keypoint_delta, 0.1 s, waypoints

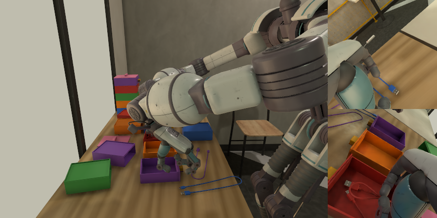R -72 471 1028, 2 100 0, -4 0 -100, 0, tips 24 45 134, 28 65 135, 9 55 81. L 36 430 630, 2 100 -2, -96 3 27, 29, tips 24 -24 133, 24 -93 135, 9 -54 93. Base. Camera 509, -1 31 95, 100 3 0

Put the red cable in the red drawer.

R500521499499500500499500500t500505498i500496498m500500500 L501501501494499499503499497t500500500i500500501m500500500 B499500500
